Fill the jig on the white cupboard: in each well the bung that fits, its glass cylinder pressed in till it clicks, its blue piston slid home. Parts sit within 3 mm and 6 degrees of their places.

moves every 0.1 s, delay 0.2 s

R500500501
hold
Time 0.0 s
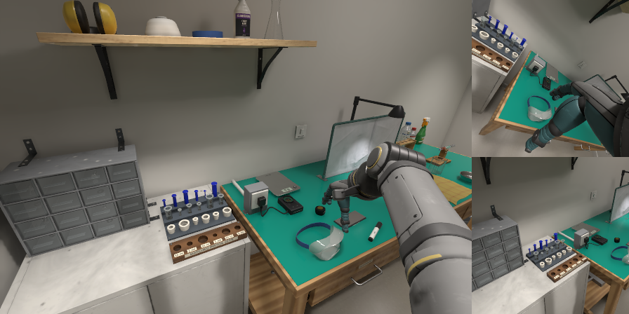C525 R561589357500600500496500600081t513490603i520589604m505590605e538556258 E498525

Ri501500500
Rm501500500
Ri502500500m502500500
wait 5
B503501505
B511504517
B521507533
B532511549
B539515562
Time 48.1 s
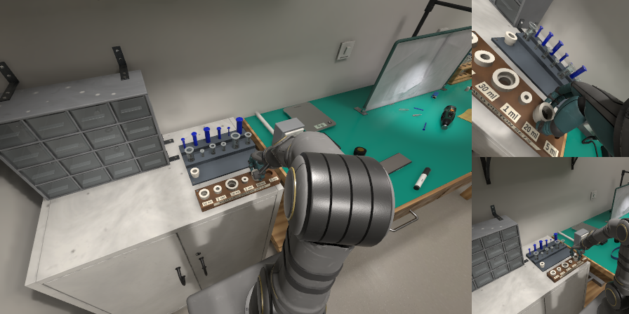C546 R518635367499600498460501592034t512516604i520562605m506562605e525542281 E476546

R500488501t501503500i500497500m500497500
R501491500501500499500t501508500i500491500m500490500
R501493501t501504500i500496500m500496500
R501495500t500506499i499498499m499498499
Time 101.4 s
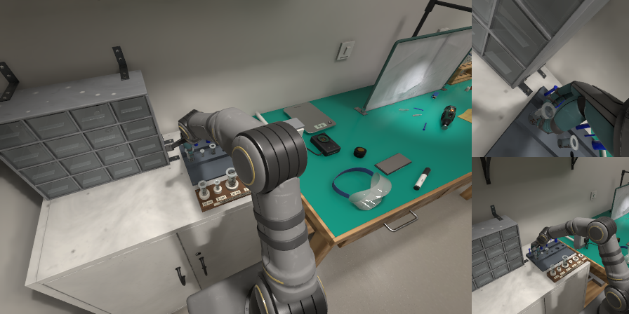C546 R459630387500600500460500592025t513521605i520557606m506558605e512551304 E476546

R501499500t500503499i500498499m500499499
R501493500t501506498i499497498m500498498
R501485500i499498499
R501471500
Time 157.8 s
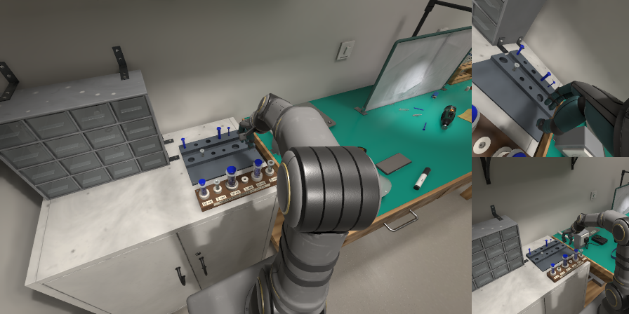C546 R508615384500600500460500592027t513520604i520560605m505560605e523543287 E476546

R462505554t500499500i500500501m500500501
R463507553m500501500
R466510549i500501500
R470513543
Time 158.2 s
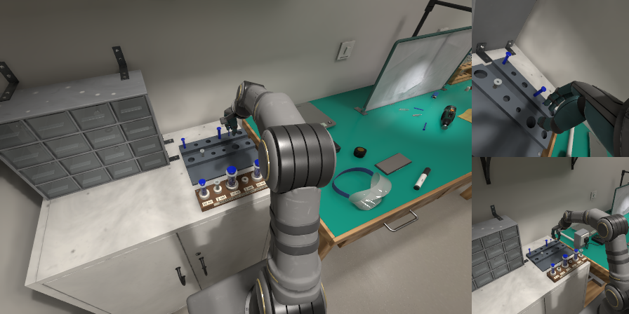C546 R495616401500600499460501592022t513523604i520558605m505558605e520549304 E476546

R479514530
R487514519
R495509509
hold
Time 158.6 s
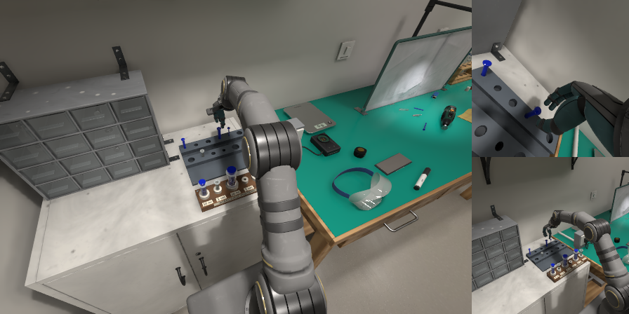C546 R485620416500600499460501592027t513520604i520559605m505559605e514560317 E476546

R500501501
hold
hold
hold
hold
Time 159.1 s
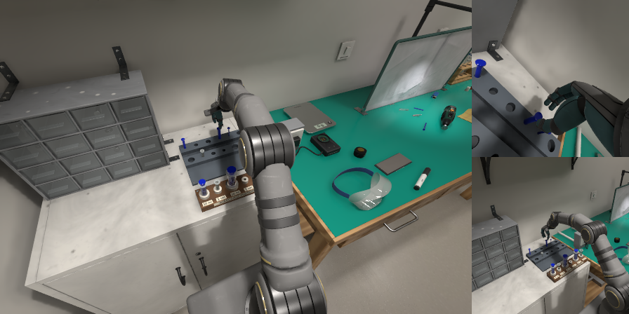C546 R483622418500600500460500592027t513519604i520559605m505559605e514563320 E476546

R501499499
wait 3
R500500500
hold
hold
R500506500
R501513500
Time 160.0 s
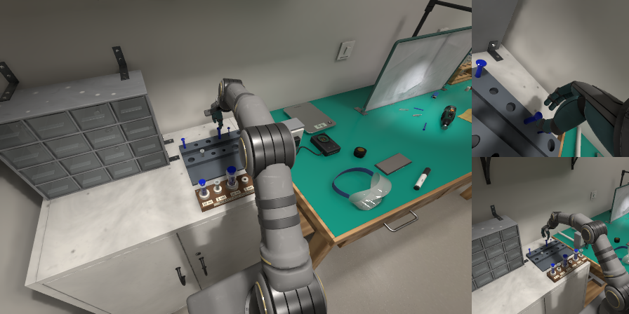C546 R483622418500600500460500592027t513519604i520559605m505559605e514562319 E476546

R501519500
R501519500t500503500i500497500m500498500
R500515500t500505500i500495500m500496500
R500510500t500505500i500495500m500496500
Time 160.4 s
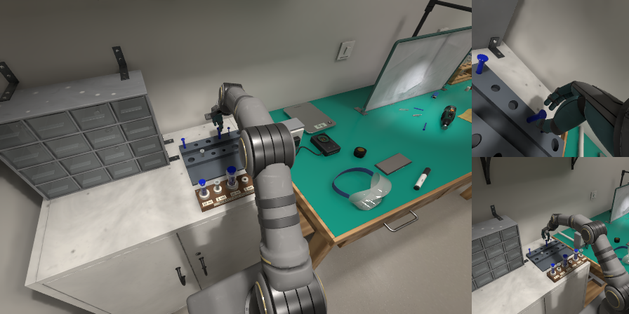C546 R483626418500600500460500592027t513519604i520559605m505559605e514563320 E476546

R500505500t500504500i500495500m500496500
Rt500504500i500495500m500496500
Rt500504500i500495500m500496500
Rt500504500i500495500m500496500
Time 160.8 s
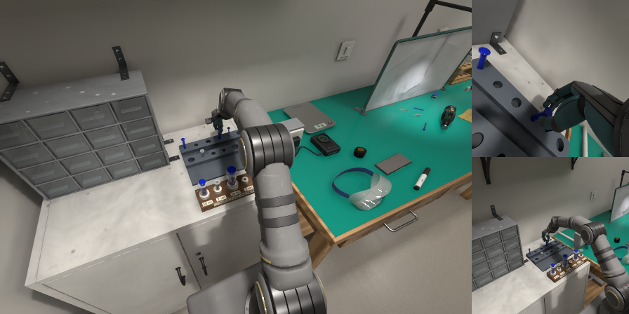C546 R483630418500600500460500592016t513525604i520553605m505554605e514564321 E476546

Rt500504500i500495500m500496500
R501498500t500504500i500494500m500496500
R501492500t499500500i500496500m500495500
R501484500t500503499i499498499m500499500
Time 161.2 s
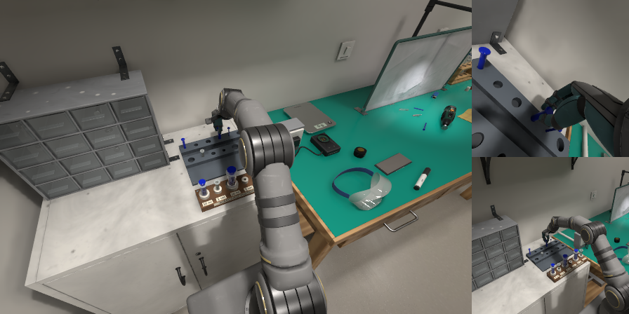C546 R483630417500600500460500592007t513529605i520547606m505550605e514564321 E476546

R501470500501500500500t501508497i499497498m500499498
R502459497t501511496i499497498m500498498
R512456488t501510497i499496498m500497498
R523460476501500500500t501508498m499496499
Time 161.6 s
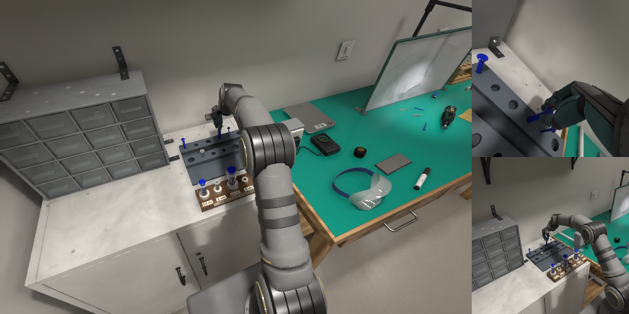C546 R484624417500600501460500592005t513530604i520546605m506549605e514563320 E476546

R536468465
R542475457i499495499
R546481453500500500500
R548485452
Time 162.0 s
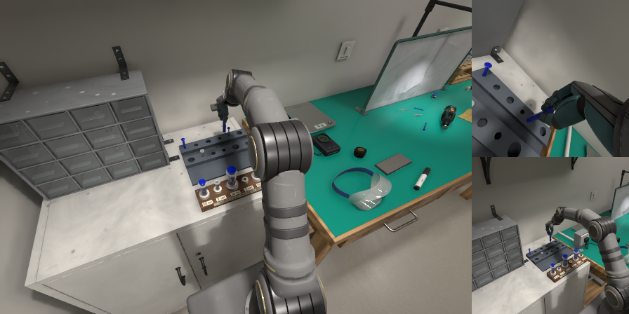C546 R491611410500600502460498592004t513531604i520546605m505549605e517555311 E476546

R549489451500500500500
R549492451500500500500
R549495450
R549497451500500500500
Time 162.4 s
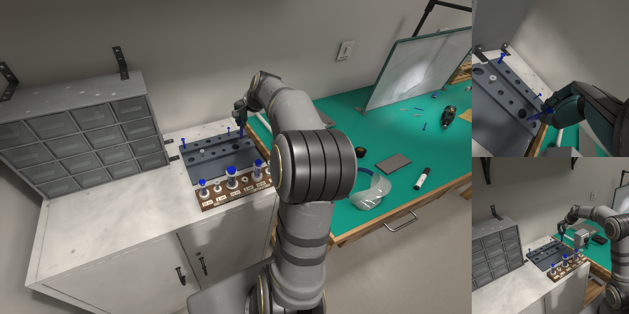C546 R507606394500600503460497592004t513530604i520546606m505549605e523546295 E476546

R546501454
R542504459501500500500
R531508469
R521509480
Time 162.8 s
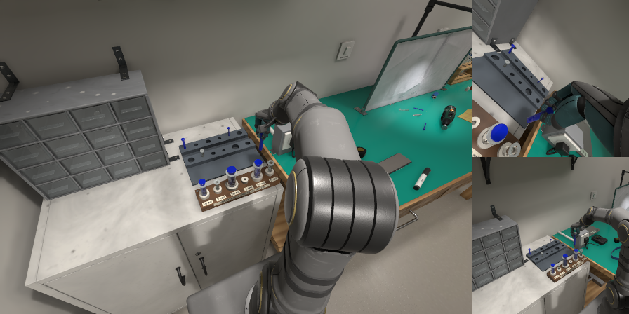C546 R522605378500600504460496592004t513530604i520545606m505549605e525542280 E476546

R510508490
hold
hold
hold
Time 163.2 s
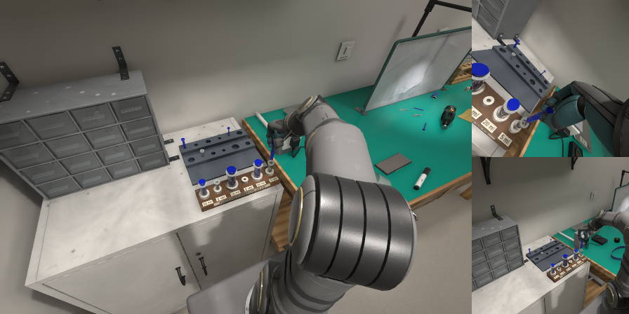C546 R529608371499600505460495592004t513530604i520545606m505549605e525542273 E476546

hold
hold
R500500501
R500500502
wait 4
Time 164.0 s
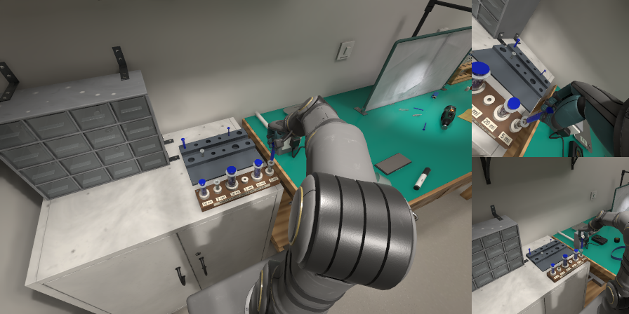C546 R529608371500600504460496592004t513530604i520545606m505549605e525542273 E476546

R499504499502500499500
R498507498503500498500
R498510498503500497500
R498510500
R499511501
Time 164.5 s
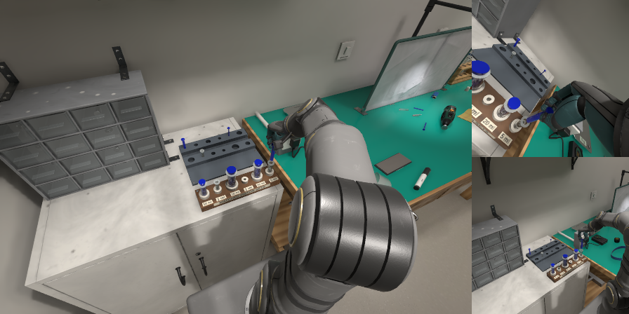C546 R529609371500600506460495592004t513530604i520545606m505549605e525542273 E476546

R500511501
hold
R500505500
hold
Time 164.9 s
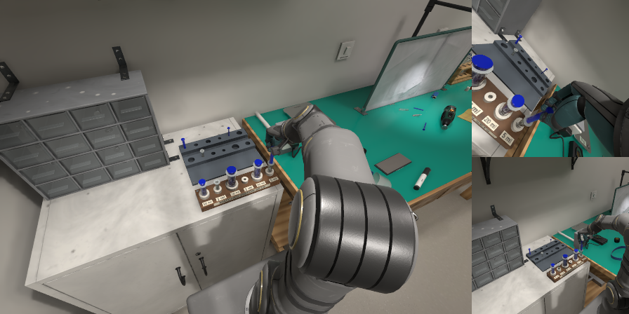C546 R529612371502600507460494592004t513530604i520545606m505549605e525542273 E476546

R500502501
hold
hold
R500506501t502511496i498494497m500494497
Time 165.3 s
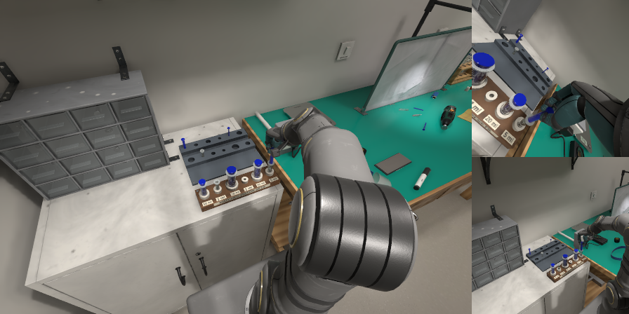C546 R529614371502600508460494592004t513531604i520545606m505549605e525542273 E476546

R500513501499500501500t502512496i498493497m500493497
R500520501t502513496
R500524501
R500523501
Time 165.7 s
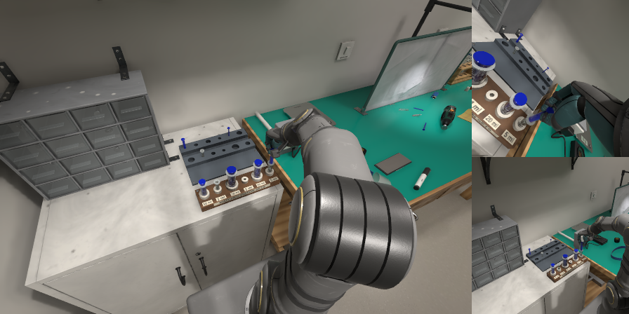C546 R529615371502600507460494592003t513531604i519545605m505548605e525542274 E476546

R500520501499500500500t502510497i499495498m500495498
R500514501t500503499i500498499m500498499
R500509501t500499500i500501500m500501500
Rt500499500i500501500m500501500
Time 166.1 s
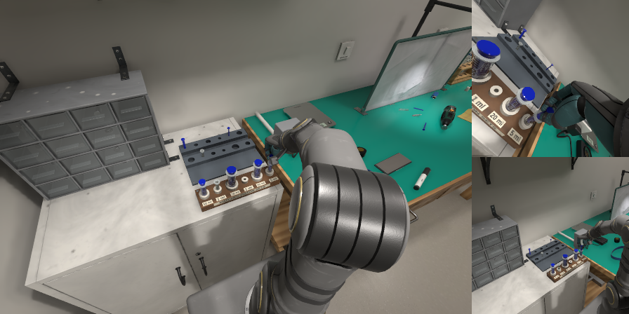C546 R529622371502600507460495592003t513531604i520545605m505548605e525542277 E476546

Rt500498500i500502500m500502500
Rt500498500i500503500m500503500
Rt500494500i500508500m500506500
Rt500491500i500512500m500510500
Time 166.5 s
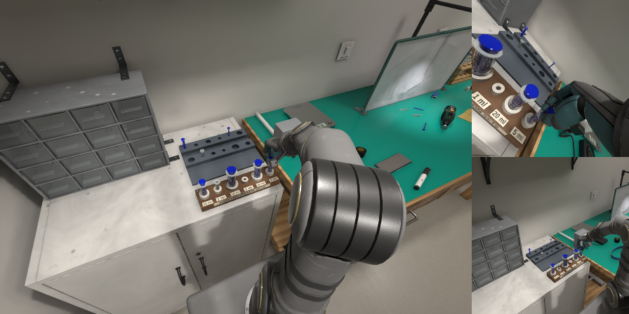C546 R529624371502600506460495592007t513529605i520546605m505550605e526542278 E476546

Rm500507500
hold
Rm501501500
R500498501i500501500
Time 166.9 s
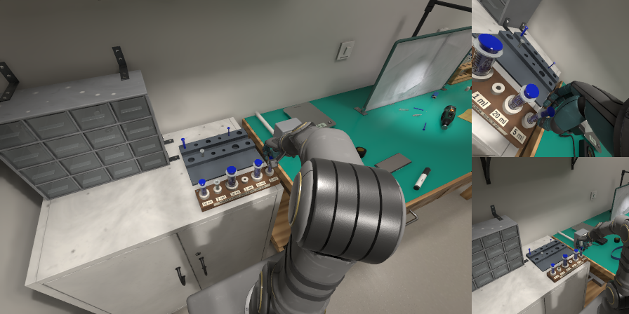C546 R529624371502600506460495592024t512521605i520557605m505559605e526542278 E476546

R500492501
R500486501
R500481501
R499481503499500500500
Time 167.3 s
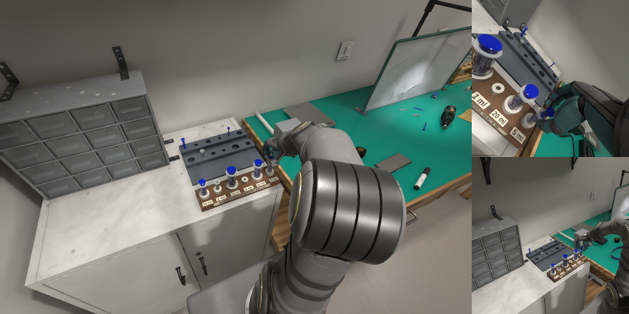C546 R529624371502600506460495592028t512519605i520559605m506560605e526542278 E476546

R497486509496500501500
R496493514494500502500
R496499516
R497502513497500501500
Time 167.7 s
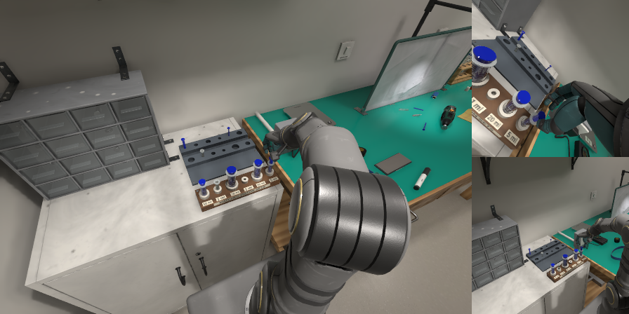C546 R528618372502600506460495592028t512519605i520559605m506560605e525542276 E476546

R498504508
R499506504
R499509501
R500511500
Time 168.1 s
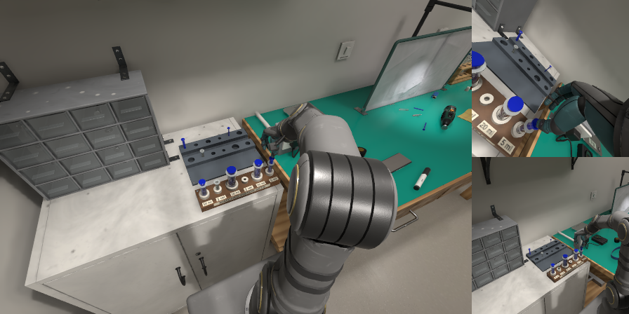C546 R527618376500600500460500592028t512519605i520560605m506560605e526542282 E476546

R500512500
R500512500
R500509500
R500506500
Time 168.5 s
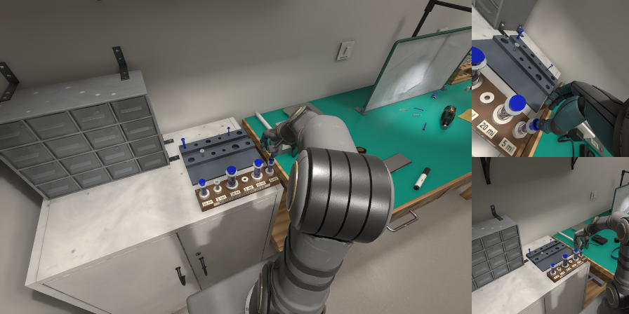C546 R527620376500600500460500592028t512519604i520560605m506560605e526543283 E476546

R500503501
R500499501t500498500
R499493501
R500488501
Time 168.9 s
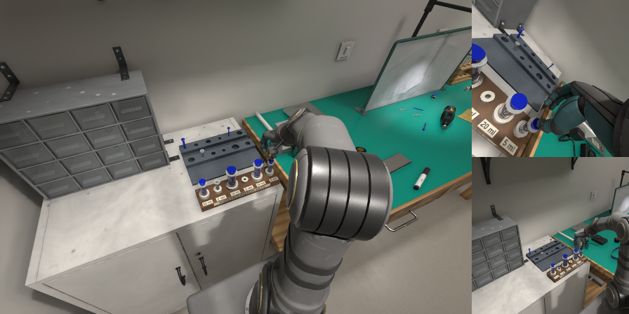C546 R527622376500600500460500592027t513520604i520560605m506560605e526543284 E476546

hold
hold
hold
Rt500501500
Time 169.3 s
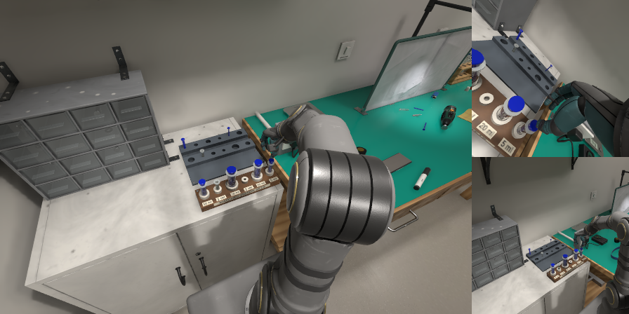C546 R527619376500600500460500592029t512518604i520560605m506560605e526542282 E476546

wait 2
Rt500498501i500503501m499498499
Rt500490502i498512502m499488492
Rt500480501i497520501m499478476
Rt500475499i496524498m500481466
Rt500480497i495517496m501490469
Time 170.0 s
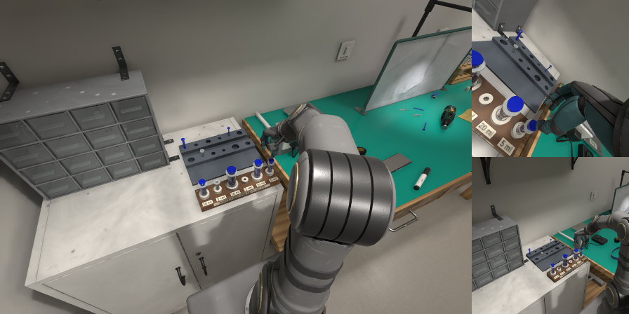C546 R527618376500600500460500592031t512516605i520564606m505555603e526542282 E476546

Ri496509497m501500483
Rm500500493
Rm500500497
hold
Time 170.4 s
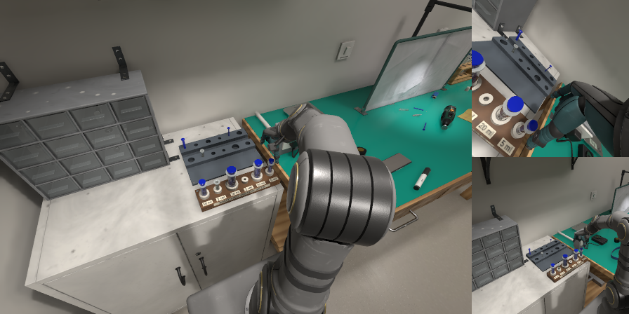C546 R527618376500600500460500592058t512491604i514586605m505537565e526542282 E476546

R498499501t500509501i499496500
R495497502t500514501i499490500
R489494504t501515501i500490500
R479492506t500513500i500493499
R469491509t500514500i500492499
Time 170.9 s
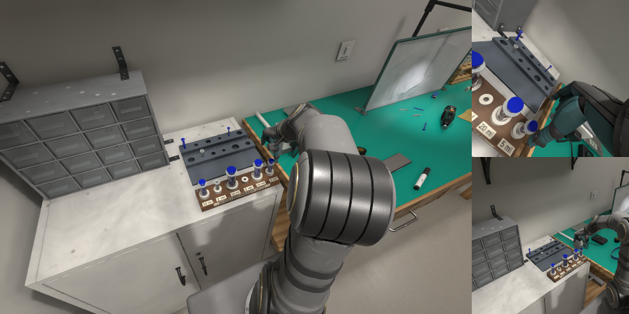C546 R527618376500600500460500592052t512495604i513582606m505537563e526542282 E476546

R460493511t500513500i500489500
R455495513t500511500i500488500
R453498514t500498500i500497500
R452500514t500503499i500495499m500500499
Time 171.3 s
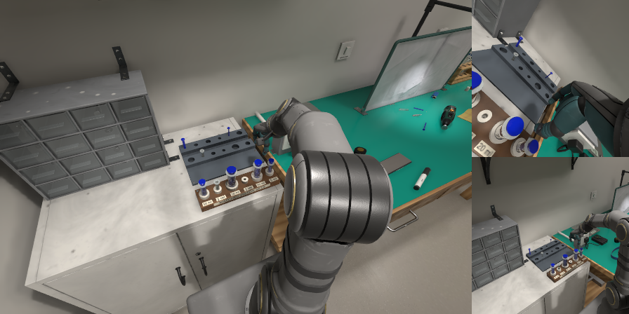C546 R518616379500600500460500592026t513514604i513568605m505537563e525542282 E476546

R452503514t500501500i500496500m500499500
R452505513t500504500i500495500m500500501
R452506514t500501500i500499500m500500501
R452507513t500504499i500495499m500500499
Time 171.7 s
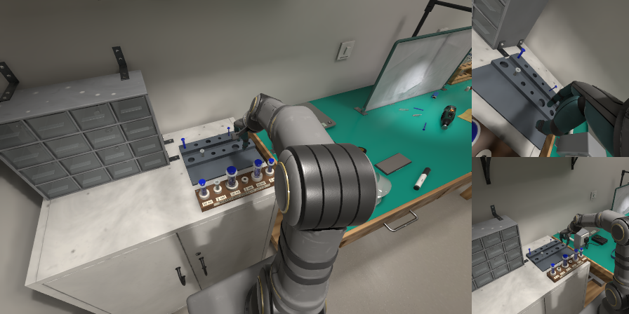C546 R504615382500600500460500592019t513517604i513561605m505537562e523543286 E476546

R453510513t500502500i500499500m500500499
R454512513t500502500i500497500
R456515512t500498501i500501501m500500501
R459517512t500499500i500501500
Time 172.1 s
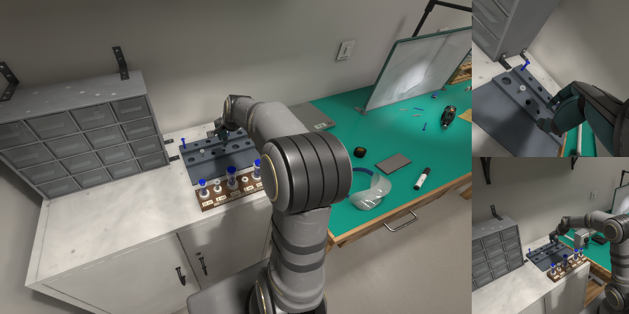C546 R489617387500600500460500592013t513521604i513557605m505536562e519545293 E476546

R467519509
R476519507t500501500
R486516504
R493512503
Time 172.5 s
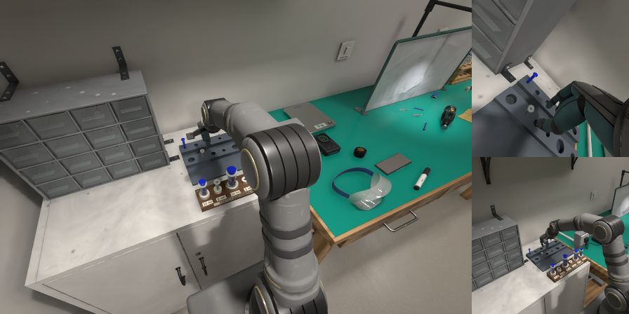C546 R473623391500600500460500592014t513520604i513558605m505536563e514549300 E476546

hold
hold
hold
hold
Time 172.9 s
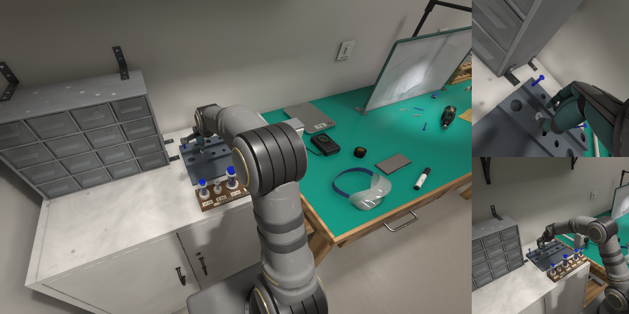C546 R469628392500600500460500592013t513521604i513558605m505536563e511550303 E476546

hold
hold
R501500499
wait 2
R501499500
hold
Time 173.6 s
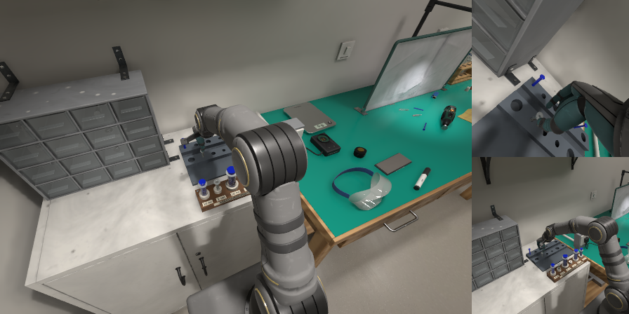C546 R469628392500600500460500592013t513521604i513558605m505536563e511550303 E476546

hold
R501506501
R501513501
R501519501
R501520501t500502500i500498500
R501516500t500505500i500496500
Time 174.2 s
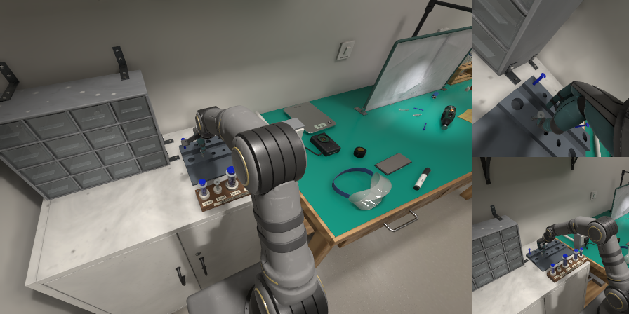C546 R469630392500600500460500592013t513521604i513558605m505536563e511551303 E476546

R500511500i500496500
Rt500504500i500496500
Rt500504500i500496500
Rt500504500i500496500
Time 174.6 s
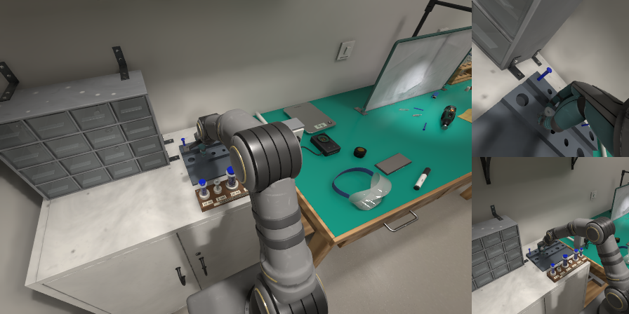C546 R469635392500600500460500592007t513525604i513554605m505536563e511552305 E476546

Rt499504500i500495500
Rt500504500i501495500
R501499501t500504500i501495500
R501497501t500501500i500499500
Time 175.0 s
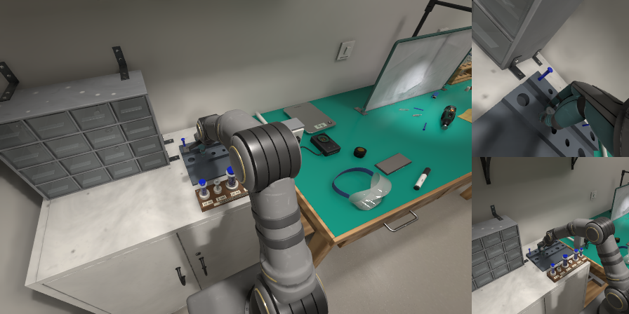C546 R469636392500600500460500592001t513529604i513550605m505536563e510552306 E476546

R501495501t500504498i500495498m500500498
Rm500500497
R500497500t501507498i501494498
Rm500500497
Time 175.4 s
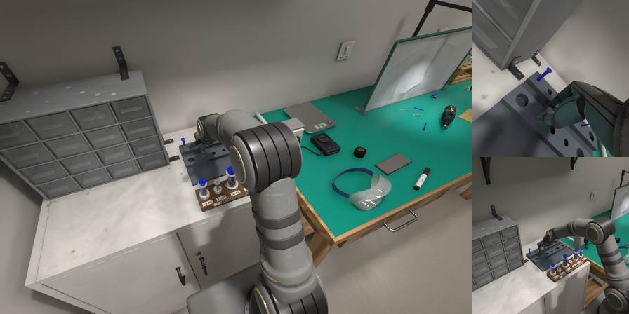C546 R469635392500600500460500592000t513531604i513547605m505536562e511552305 E476546

hold
Rm500500497
Ri501494498
R501502500
R501505500m500501499
